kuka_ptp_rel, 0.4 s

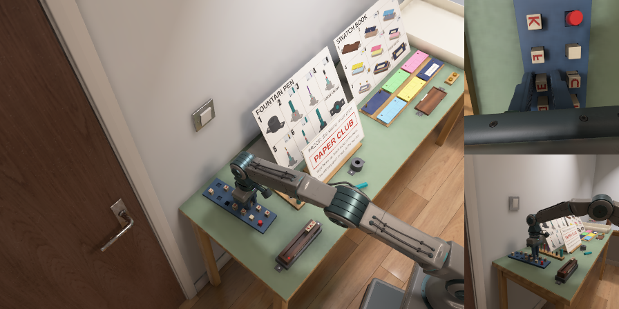R joints -6 63 -21 50 20 74 -2, 734 -23 31, -7 1 -100, 16 99 0, 23. Torso joints 455. Base. Camera 350 627 1389, 33 -48 -81, -88 -47 -7

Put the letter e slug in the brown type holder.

PTP_REL {A1 -0.02, A2 0.01, A3 0.00, A4 0.02, A5 0.00, A6 -0.05, A7 0.00}
GRIP(0.0)
